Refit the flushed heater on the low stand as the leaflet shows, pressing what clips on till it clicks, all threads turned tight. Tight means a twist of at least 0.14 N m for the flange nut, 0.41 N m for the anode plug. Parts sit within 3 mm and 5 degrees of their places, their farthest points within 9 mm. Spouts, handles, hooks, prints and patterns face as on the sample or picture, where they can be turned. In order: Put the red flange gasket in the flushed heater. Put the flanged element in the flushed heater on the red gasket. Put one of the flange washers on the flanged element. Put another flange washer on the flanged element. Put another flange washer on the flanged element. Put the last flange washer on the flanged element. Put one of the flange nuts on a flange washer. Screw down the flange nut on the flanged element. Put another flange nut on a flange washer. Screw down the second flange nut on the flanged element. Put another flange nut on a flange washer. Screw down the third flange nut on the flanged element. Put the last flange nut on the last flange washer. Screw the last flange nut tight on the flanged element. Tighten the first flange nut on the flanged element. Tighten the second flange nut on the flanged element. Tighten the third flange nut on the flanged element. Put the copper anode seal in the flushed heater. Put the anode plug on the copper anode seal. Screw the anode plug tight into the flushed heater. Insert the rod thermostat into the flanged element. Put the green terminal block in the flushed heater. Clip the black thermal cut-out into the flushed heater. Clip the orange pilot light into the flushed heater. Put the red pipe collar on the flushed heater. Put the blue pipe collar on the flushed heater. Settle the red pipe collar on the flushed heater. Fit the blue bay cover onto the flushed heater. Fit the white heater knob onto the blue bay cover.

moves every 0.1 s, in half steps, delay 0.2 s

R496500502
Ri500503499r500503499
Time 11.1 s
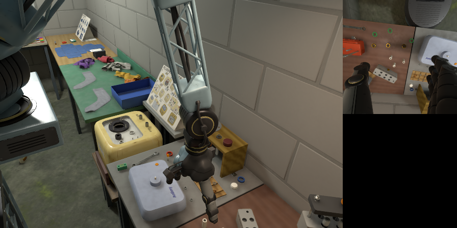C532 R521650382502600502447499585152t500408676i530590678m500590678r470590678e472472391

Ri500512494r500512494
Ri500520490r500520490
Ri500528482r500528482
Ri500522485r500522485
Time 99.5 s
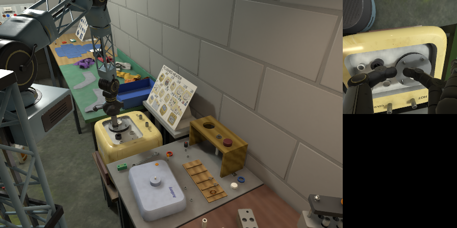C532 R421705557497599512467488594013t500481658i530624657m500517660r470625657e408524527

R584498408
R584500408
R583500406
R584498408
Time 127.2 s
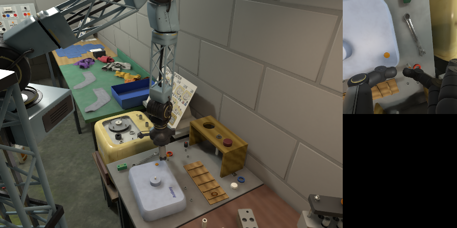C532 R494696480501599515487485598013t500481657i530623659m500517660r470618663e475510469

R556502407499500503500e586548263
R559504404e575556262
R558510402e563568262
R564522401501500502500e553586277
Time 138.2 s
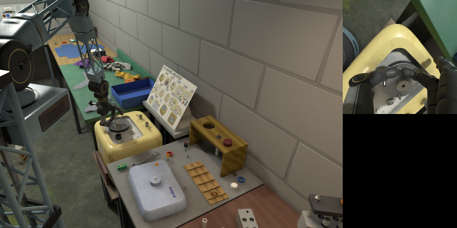C532 R409712574506598521531478592009t500483657i530596676m500515661r470596676e387535534

Rt500500501i500514490r500514490
Ri500509493r500511491
Ri500505495r500508493
Ri500503497
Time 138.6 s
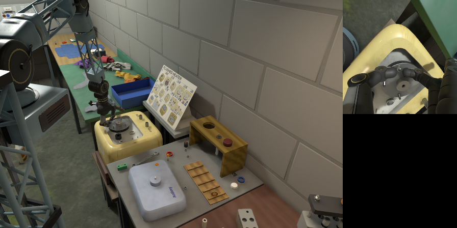C532 R409712574506598521531478592012t500481657i530619662m500517660r470616664e387535534

R499508503i500504497r500505496
R499510503486500503500
R500514504476502506500i500504497
R499512507474502507500
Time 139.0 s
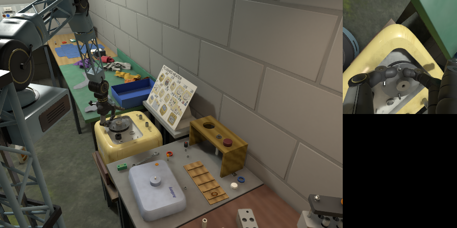C532 R410712574506598521531478592012t500481658i530621660m500517660r470621661e387535534

R498512505478500505500
R490508515486500503500e561500494
R481508520494500501500e556496494
R475506509e569484492
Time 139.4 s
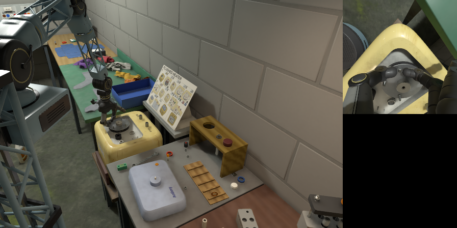C532 R410713574502600506532494594012t500481658i530625657m500517660r470625657e382538535

R483504489e579476491
R513504477e610474488
R545506482e631478485
R552508499e631486485
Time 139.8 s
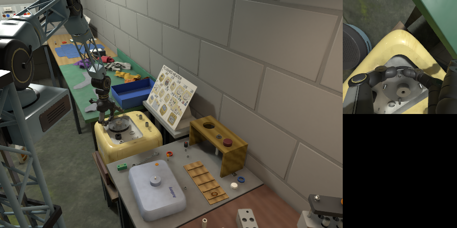C532 R406713575501600503532496595012t500481658i530624658m500517660r470625657e378539535

R531510515m500496499e610494488
R489510529e569492492
R458508528m500499500e540486494
R451506506
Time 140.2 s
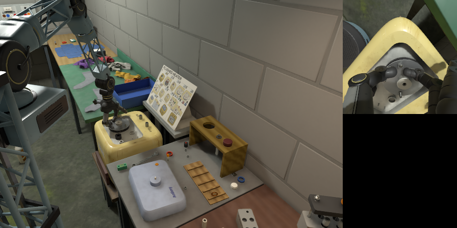C532 R413713573501600504532496595013t500481658i530624658m500517660r470625657e385540535

R467506491t500502499
R508506477
R542504481
R549506498
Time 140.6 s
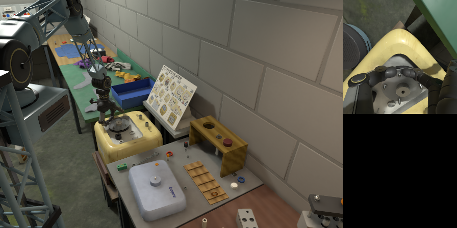C532 R406714575501600503532496595012t500481658i530624658m500516660r470625657e379540535

R531510515
R489508529
R458506528
R451506506
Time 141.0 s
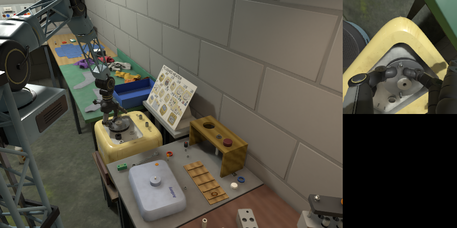C532 R413713573501600504532496595012t500481658i530624658m500517660r470625657e385540535

R467506491
R508506477
R542504481
R547506499
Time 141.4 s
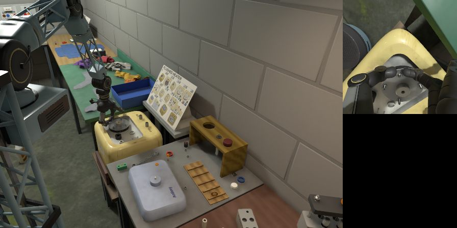C532 R406714575501600503532496595013t500481658i530624658m500517660r470625657e379540535

R531510515
R490508528
R457506526
R448506506
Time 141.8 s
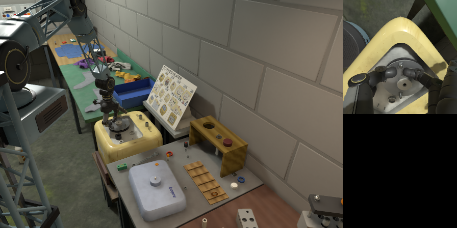C532 R413713574501600504532496595012t500481658i530624658m500517660r470625657e385540535

R466506492
R508506477
R542504481
R547506499
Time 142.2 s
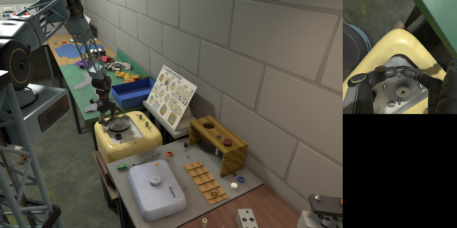C532 R406714575501600503532496595013t500481658i530624658m500517660r470625657e379540535

R531510515
R490508528
R457506526
R448506506
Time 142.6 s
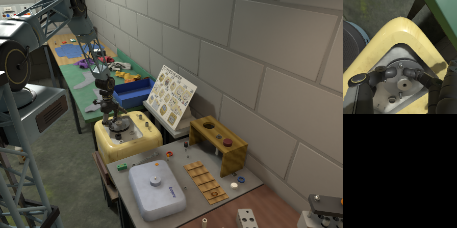C532 R413714574501600504532496595013t500481658i530624658m500517660r470625657e385540535

R466506492
R508506477
R542504481
R549506498
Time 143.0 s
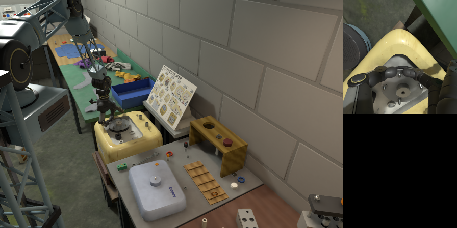C532 R406714575501600503532496595013t500481658i530624658m500517660r470625657e379540535

R531510515
R490508528
R457506526
R448506506
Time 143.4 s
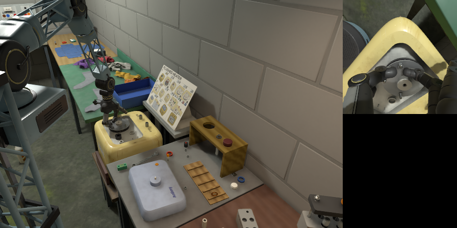C532 R413714574501600504532496595013t500481658i530624658m500517660r470625657e386540535

R466506492
R507506480
R542504481
R549506498
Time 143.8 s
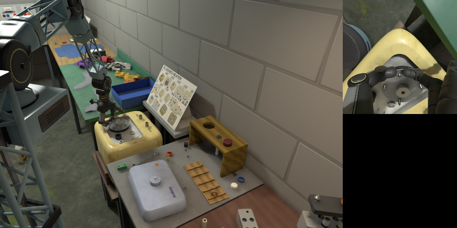C532 R406714575501600503532496595013t500481658i530624658m500517660r470625657e379540535

R530510513
R489508526
R456506524
R449504507
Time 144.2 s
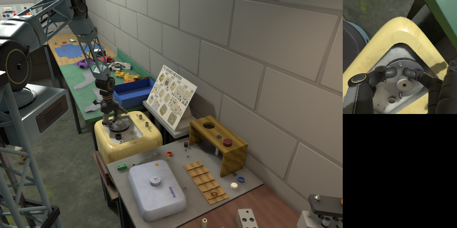C532 R413714574501600504532496595013t500481658i530624658m500517660r470625657e386540535

R467506493
R507506480
R540504481
R541506487
